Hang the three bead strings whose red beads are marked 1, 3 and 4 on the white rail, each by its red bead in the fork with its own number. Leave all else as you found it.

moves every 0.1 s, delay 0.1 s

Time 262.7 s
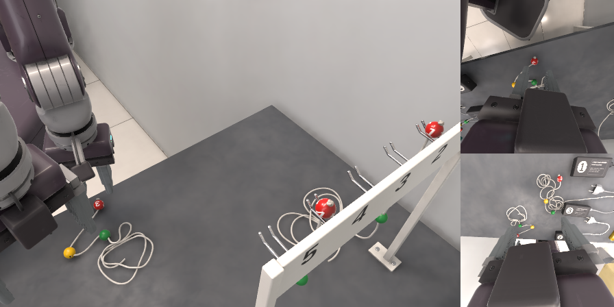C548 R447597300501600499437500422094e394503328 L438635354500600500598500520033e421518386

hold
hold
hold
hold
hold
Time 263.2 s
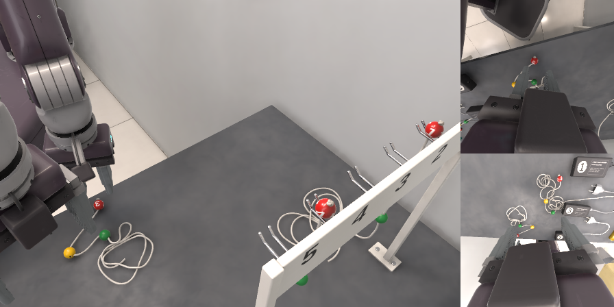C548 R447597300501600500437500422094e394503328 L438635354500600500598500520033e422518386

hold
hold
hold
hold
hold
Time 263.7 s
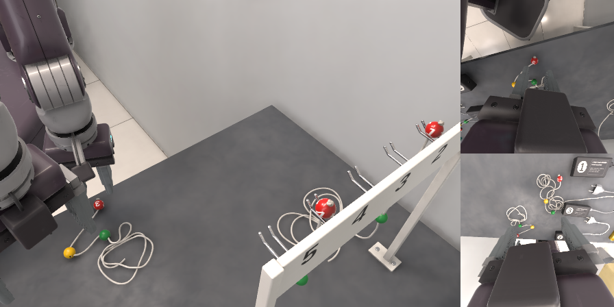C548 R447597300501600500437500422094e394503328 L438635354500600500598500520033e422518386

hold
hold
hold
hold
hold
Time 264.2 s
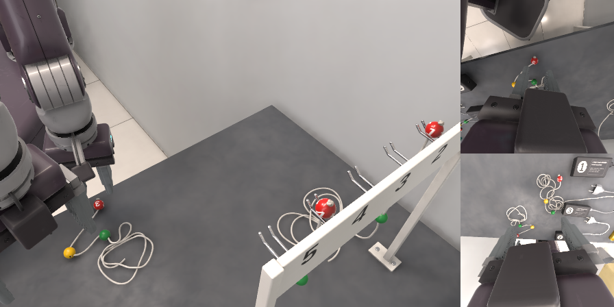C548 R447597300501600500437500422094e394503328 L438635354500600500598500520033e422518386

hold
hold
hold
hold
hold
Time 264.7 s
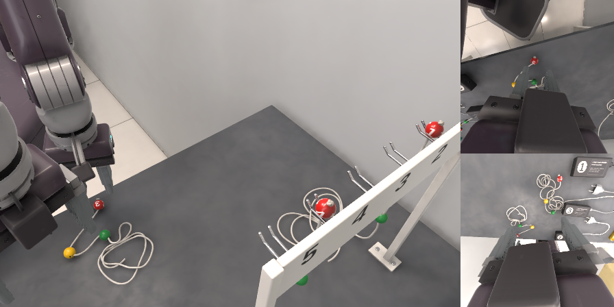C548 R447597300501600500437500422094e394503328 L438635354500600500598500520033e422518386

hold
hold
hold
hold
hold
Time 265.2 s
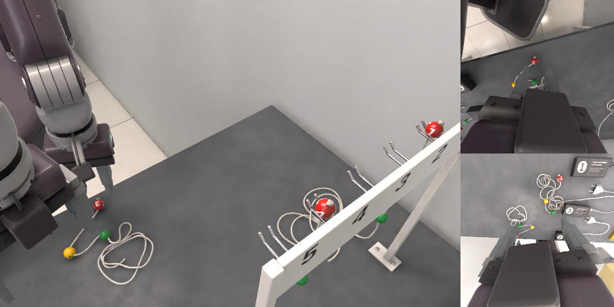C548 R447597300501600500437500422094e394503328 L438635354500600500598500520033e422518386

hold
hold
hold
hold
hold
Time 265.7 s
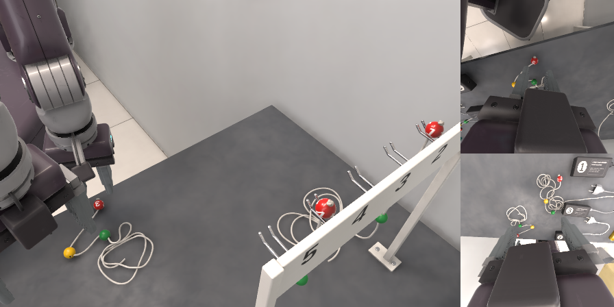C548 R447597300501600500437500422094e394503328 L438635354500600500598500520033e422518386

hold
hold
hold
hold
hold
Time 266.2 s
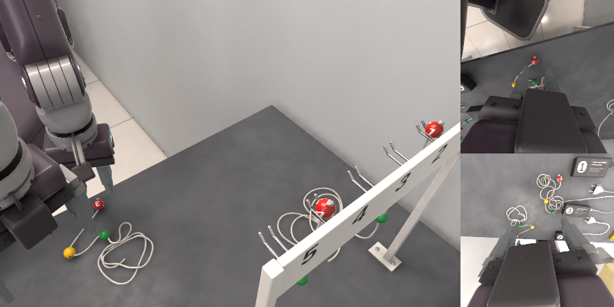C548 R447597300501600499437500422094e394503328 L438635354500600500598500520033e422518386

hold
hold
hold
hold
hold
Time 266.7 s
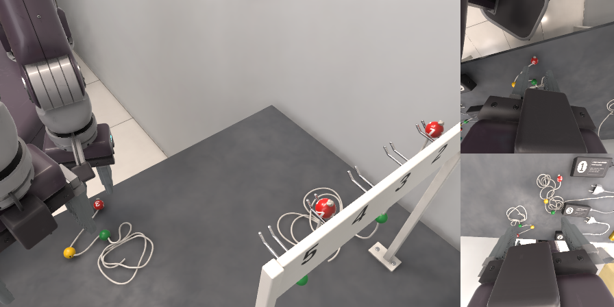C548 R447597300501600500437500422094e394503328 L438635354500600500598500520033e422518386

hold
hold
L497507503
L495514504
L494519505
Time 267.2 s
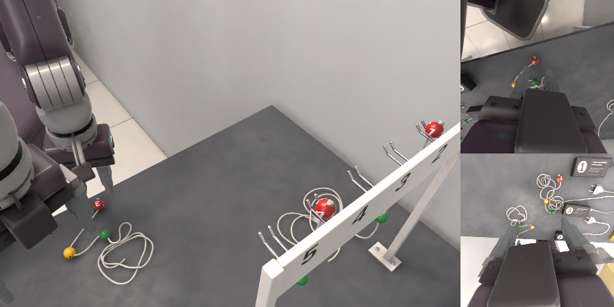C548 R447597300501600499437500422094e394503328 L438637354500600500598500520033e422520385

L494520505
L496519504
L498516502
L499514501
L499511501
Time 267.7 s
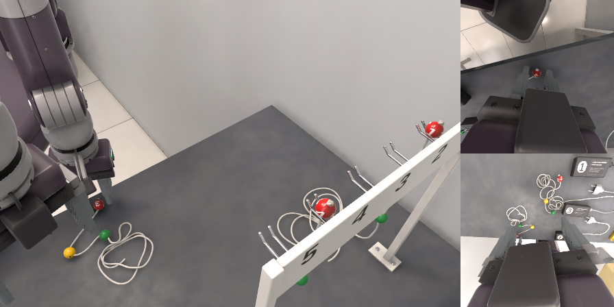C548 R447597300501600499437500422094e394503328 L436646356500600500598500520033e424525380

L499507501
L500502501
hold
L500499501500500500497
hold
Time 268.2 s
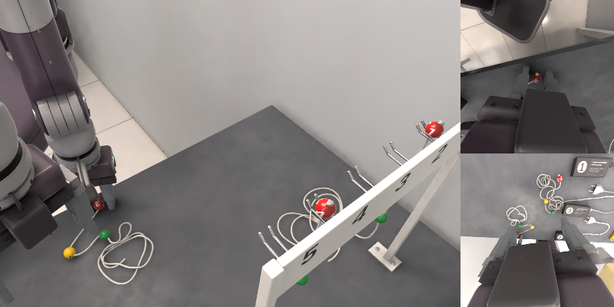C548 R447597300501600500437500422094e394503328 L436650356500600500598500520033e425527378

hold
L499499501500500500497
hold
L500499501500500500497
hold
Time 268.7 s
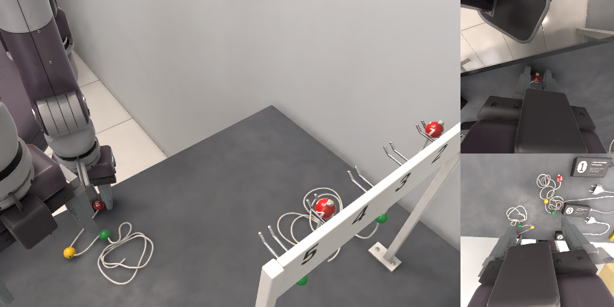C548 R447597300501600500437500422094e394503328 L436650356500600500598500520024e425527378

L500500501500500500497
hold
L499500500500500500497
hold
L500499501499500500497
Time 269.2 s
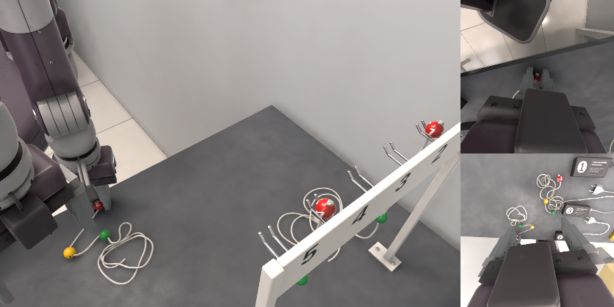C548 R447597300501600500437500422094e394503328 L436650356500600501598500520019e425527378

hold
L500499501500500500497
hold
hold
hold
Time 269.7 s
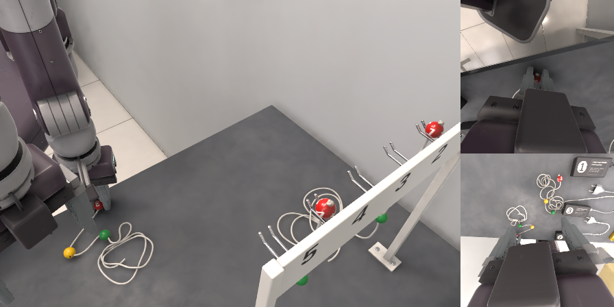C548 R447597300501600500437500422094e394503328 L436650356500600500598500520017e425527378

hold
hold
hold
L500500500
hold
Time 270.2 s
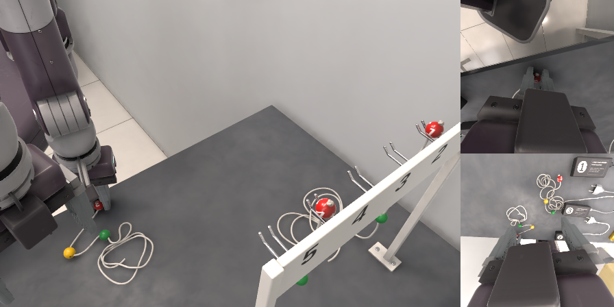C548 R447597300501600500437500422094e394503328 L436650356500600500598500520017e425527378

hold
hold
hold
hold
hold
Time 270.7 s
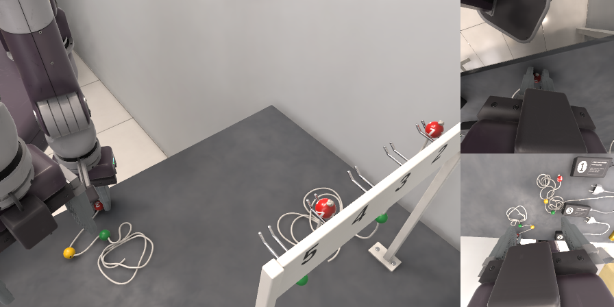C548 R447597300501600500437500422094e394503328 L436650355500600500598500520017e425527378

hold
hold
hold
hold
hold
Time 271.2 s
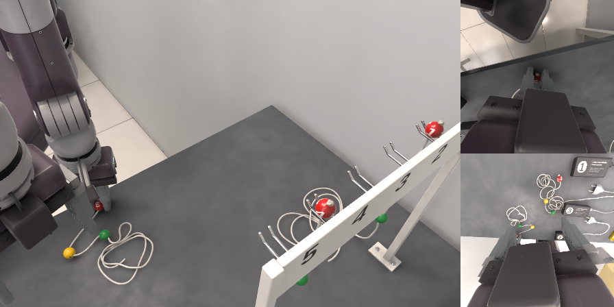C548 R447597300501600500437500422094e394503328 L436650355500600500598500520017e425527378

hold
hold
hold
hold
hold
